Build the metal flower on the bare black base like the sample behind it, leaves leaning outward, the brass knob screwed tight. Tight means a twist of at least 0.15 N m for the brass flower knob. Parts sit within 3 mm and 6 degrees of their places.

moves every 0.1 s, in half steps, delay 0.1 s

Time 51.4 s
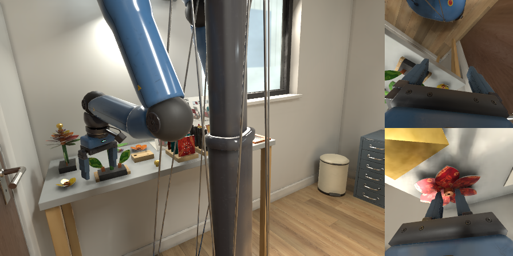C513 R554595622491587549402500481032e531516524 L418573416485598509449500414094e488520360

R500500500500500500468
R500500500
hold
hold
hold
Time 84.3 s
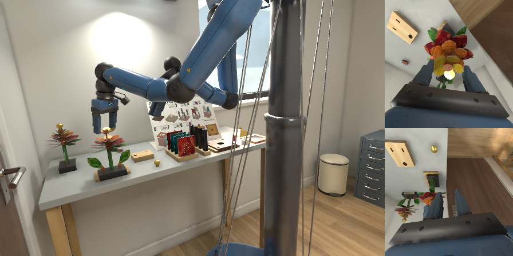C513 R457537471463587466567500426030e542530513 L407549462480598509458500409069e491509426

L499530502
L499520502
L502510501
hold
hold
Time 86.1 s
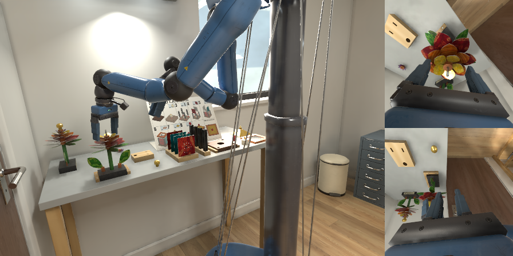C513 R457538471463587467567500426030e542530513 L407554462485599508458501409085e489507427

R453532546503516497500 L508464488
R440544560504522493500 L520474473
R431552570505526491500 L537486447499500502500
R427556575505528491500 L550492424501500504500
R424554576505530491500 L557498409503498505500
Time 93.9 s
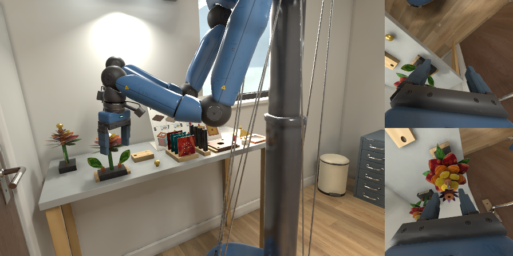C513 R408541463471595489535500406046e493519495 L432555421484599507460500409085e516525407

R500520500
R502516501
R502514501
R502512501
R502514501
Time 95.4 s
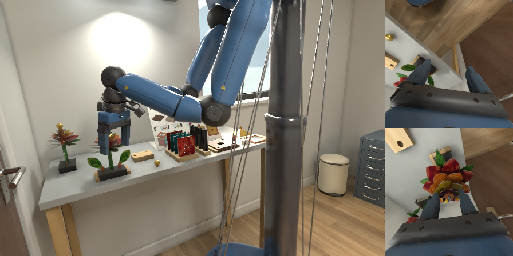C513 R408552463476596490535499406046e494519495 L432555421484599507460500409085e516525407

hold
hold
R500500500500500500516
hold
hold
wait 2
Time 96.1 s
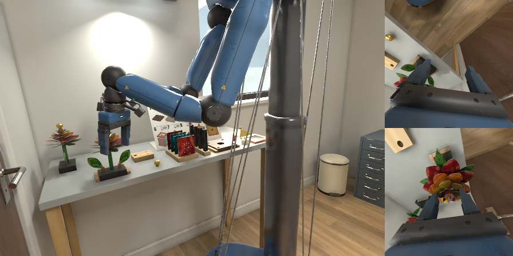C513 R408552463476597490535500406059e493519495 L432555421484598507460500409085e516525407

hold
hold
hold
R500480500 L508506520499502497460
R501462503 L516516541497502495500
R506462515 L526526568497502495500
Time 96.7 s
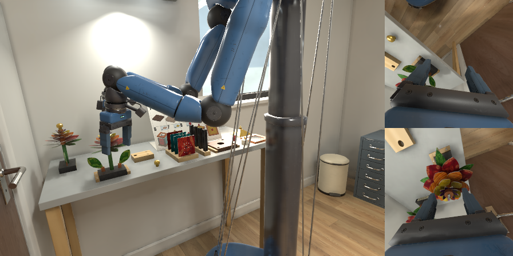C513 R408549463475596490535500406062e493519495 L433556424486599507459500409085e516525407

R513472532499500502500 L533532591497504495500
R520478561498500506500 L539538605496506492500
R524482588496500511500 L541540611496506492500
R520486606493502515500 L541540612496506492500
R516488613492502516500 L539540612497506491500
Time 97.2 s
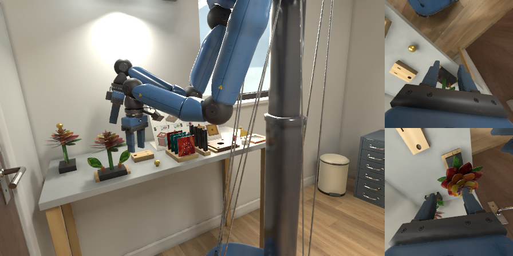C513 R412542478469594488535499406062e498522501 L443567450492600503455499411045e518525415

R517488613494500517500 L538542609499504491500
R523486609494500517500 L537548605498504493500
R526486593497500516500 L529554583497504495500
R524490573499500510500 L520556559499502496500
R515492549500502506500 L511546531
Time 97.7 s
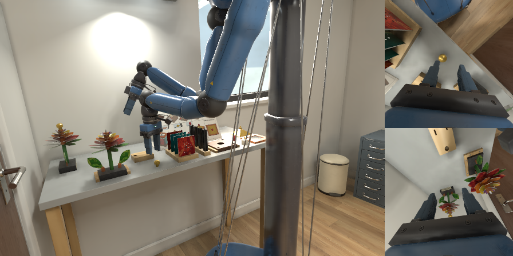C513 R418538508455588483535499406062e512527512 L452581477499600500451499413045e515522427

R508496528 L504530512
R503498511499500502500 L501518503
L498510499500502500500
L498504499
hold
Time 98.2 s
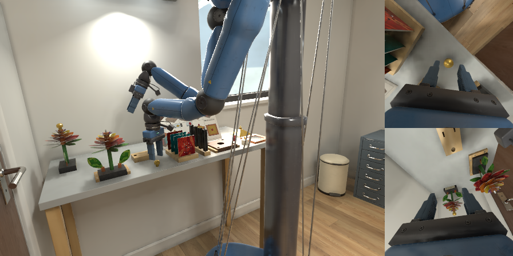C513 R419537513453586482534500406062e515528513 L453587480500600500451500413045e514520429

hold
hold
hold
L501520498
L503540499
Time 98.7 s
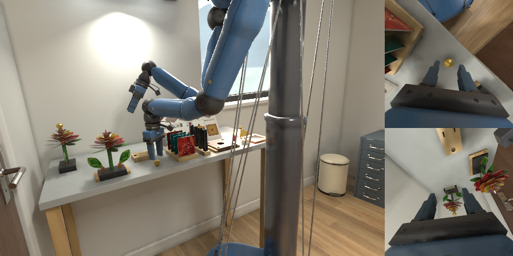C513 R419537513453586482534500406062e515528513 L453588480500600500451500413045e514520429

L500540500
L499528502
L500514500
hold
hold
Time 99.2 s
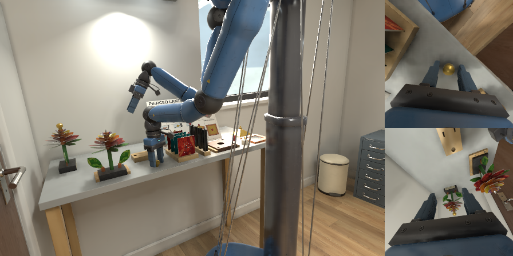C513 R419537513453586482534500406062e515528513 L453596480500600500451500413045e513520430

hold
hold
L500500500500500500460
L500500500500500500460
L500500500500500500460
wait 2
L502500501500500500466
hold
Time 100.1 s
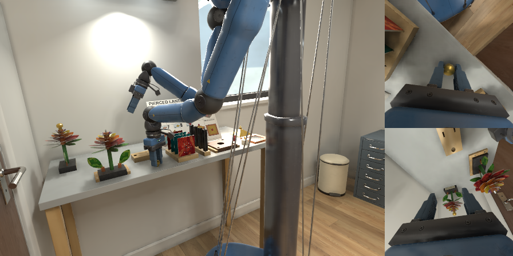C513 R419537513453586482534500406062e515528513 L453596480500600500451500413026e513520430

hold
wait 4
L500478500
L496454499
L485430493500496500500
L473410487500492500500
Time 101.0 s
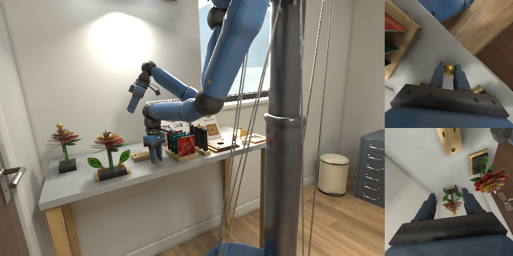C513 R419537513453586482534500406062e515528513 L453591480500600500451500413026e514520430

L456400479501488498500
L442400472499484497500
L432404471498480499500
L425406471498478499500
L427406474500478500500
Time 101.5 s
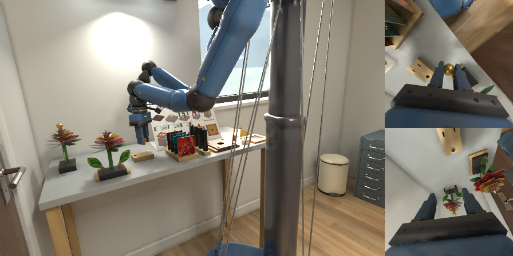C513 R419537513453586482534500406062e515528513 L440565474501600500463500407026e506516430

L427408478500478500500
L425418477499474502500
L423436477499470502500
L428466476500472500500
L437492475500476500500
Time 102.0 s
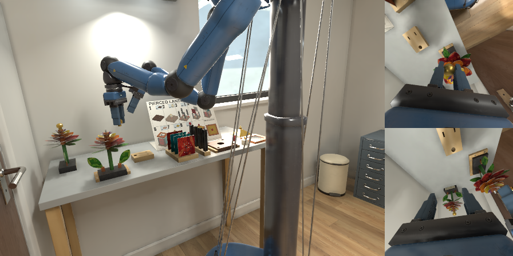C513 R419537513453586482534500406062e515528513 L419542467500600500486500401026e488503432

L456504481499484502500
L475506487501490503500
L489502494
L496500499500498500500
L498500499
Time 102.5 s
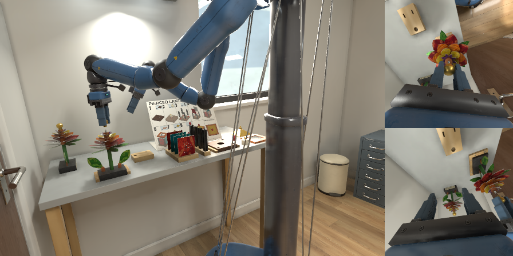C513 R419537513453586482534500406062e515528513 L408542462500600501500501400026e481496431

hold
L500500500
hold
hold
hold
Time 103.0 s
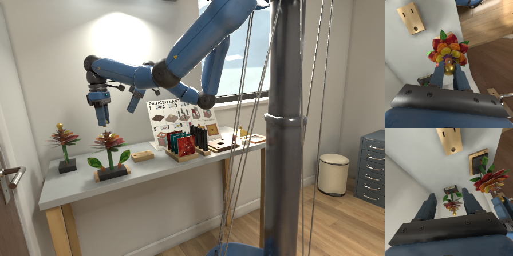C513 R419537513453586482534500406062e515528513 L408542462500600500501500400026e480496431

hold
hold
L500508500
L501518498
L501520498
L500514500
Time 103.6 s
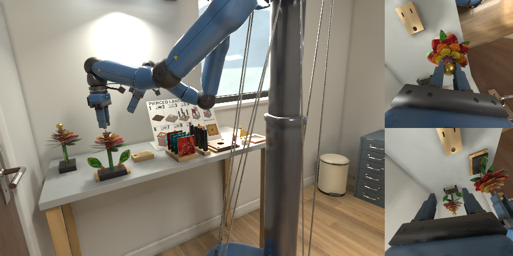C513 R419537513453586482534500406062e515528513 L408545462501600500501500400026e480496431

L502506501
hold
hold
hold
L500500500
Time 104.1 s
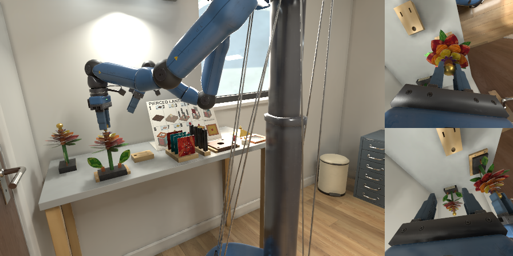C513 R419537513453586482534500406062e515528513 L408546462500600500501500400026e481497431

L500502500
L500504500
L502504501499508502500
L502502501500546500500
L500500500500588500500
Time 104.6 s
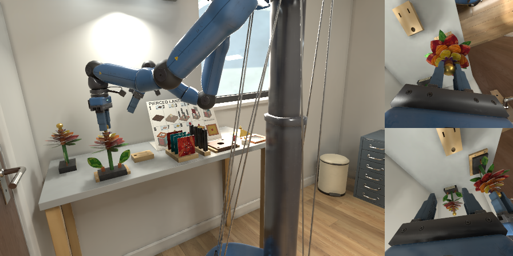C513 R419537513453586482534500406062e515528513 L408547463500600500493500400026e481497431

L500500500500606500500
L500500500500608500500
L500500500500608500500
L500500500500608500500
L502500501500608500500
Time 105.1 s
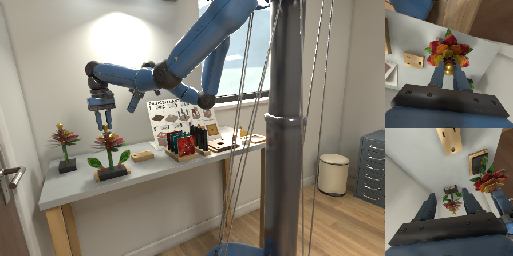C513 R419537513453586482534500406062e515528513 L408547463500600500412500452026e481497431

L502500501500608500500
L502500501500608500500
L502500501500610500500
L502500501500610500500
L503500499500608500500
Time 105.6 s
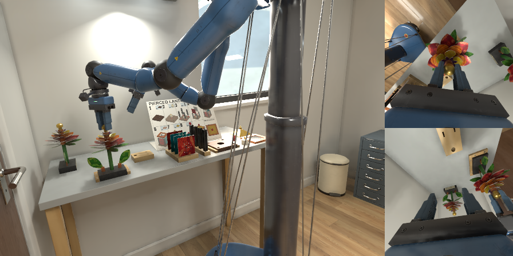C513 R419537513453586482534500406062e515528513 L408547463500600500415500552026e481497431

L503500499500608500500
L503500499500608500500
L503500499500608500500
L503500499500602500510
L503500499500562500508
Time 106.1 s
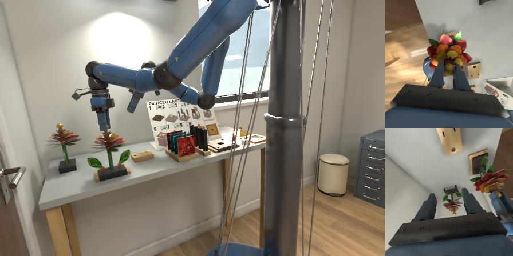C513 R419537513453586482534500406062e515528513 L408547463500600500501500600026e481497431

L503500499500520500500
hold
L500498500500500500500
hold
hold
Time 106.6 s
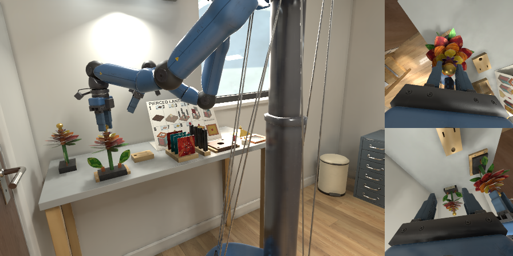C513 R419537513453586482534500406062e515528513 L408547462500600500520500598034e481497431

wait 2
L500500500500452500500
L500500500500402500500
L500498500500388500500
L499498502500388500500
L499500502500386500500
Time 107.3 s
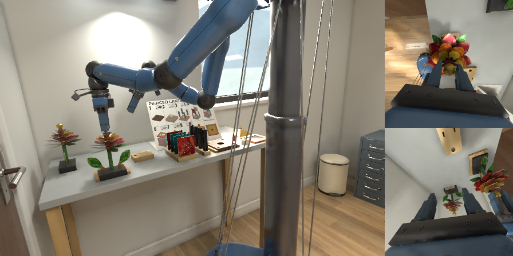C513 R419537513453586482534500406062e515528513 L408547462500600500463500593034e481497431

L500500500500386500500
L500498500500386500500
L500498500500386500500
L500500500500386500500
L500500500500388500500
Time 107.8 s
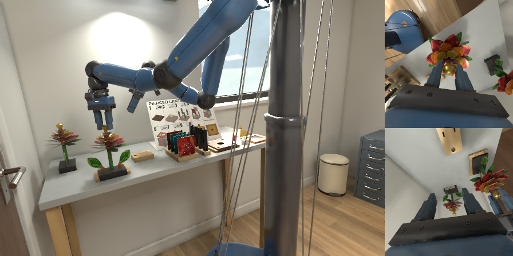C513 R419537513453586482534500406062e515528513 L408547463500600500400500509034e481497431

L500500500500388500500
L500500500500386500500
L500500500500386500500
L500498500500388500500
L501498498500386500500
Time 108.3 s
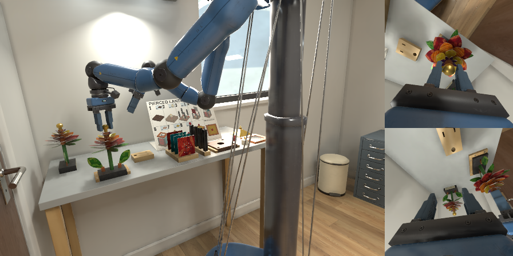C513 R419537513453586482534500406062e515528513 L408547463500600500446500416034e481497431

L501500498500386500500
L501500498500388500500
L500500500500388500500
L500500500500386500500
L502500501500386500500
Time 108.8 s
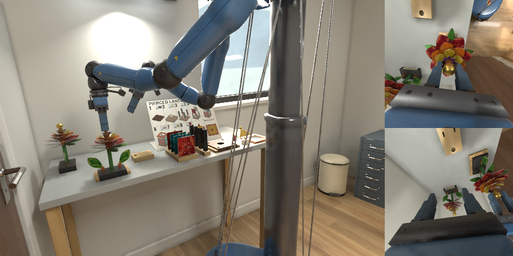C513 R419537513453586482534500406062e515528513 L408547462500600500549500413034e481497431

L503498499500386500500
L503498499500386500500
L500500500500388500500
L500500500500388500500
L502500501500386500500
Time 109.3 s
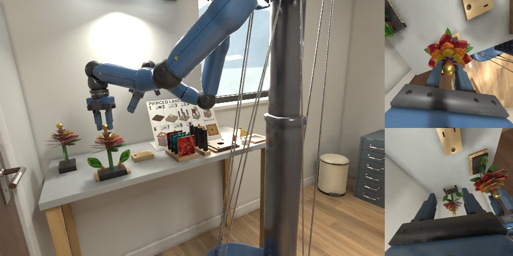C513 R419537513453586482534500406062e515528513 L408547462501600500600499504034e481497431

L502500501500394500466
L500498500499436502500
L500498500499478502500
hold
hold
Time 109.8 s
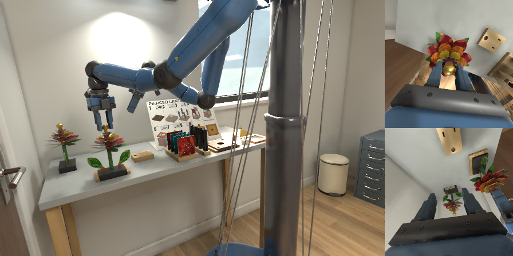C513 R419537513453586482534500406062e515528513 L408547462500600500572500569030e481497431

hold
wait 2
L500500500500548500500
L500500500500598500500
L500500500500612500500
L500500500500612500500
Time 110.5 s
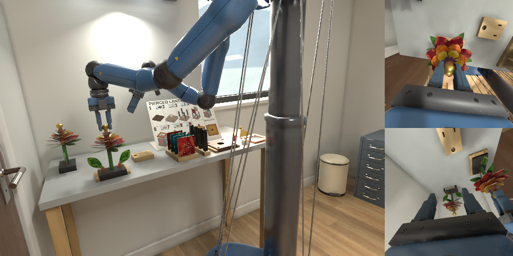C513 R419537513453586482534500406062e515528513 L408547462500600500592500539026e481497431

L500500500500614500500
L502500501500614500500
L502500501500614500500
L502500501500614500500
L502500501500614500500
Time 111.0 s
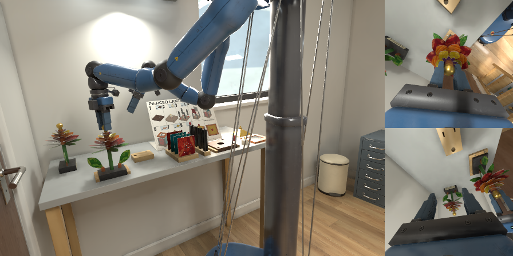C513 R419537513453586482534500406062e515528513 L408547462500600500577500436026e481497431

L502500501500614500500
L503500499500614500500
L503500499500612500500
L503500499500612500500
L503500499500614500500
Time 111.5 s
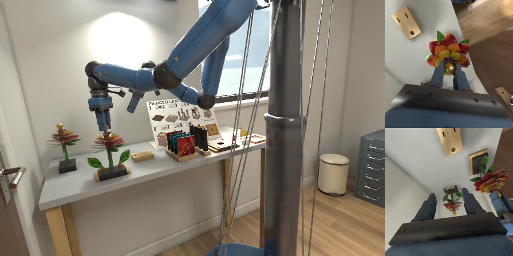C513 R419537513453586482534500406062e515528513 L408547463500600500479500402026e481497431

L503500499500614500500
L503500499500614500500
L503500499500614500500
L501500498500612500500
L501500498500612500500
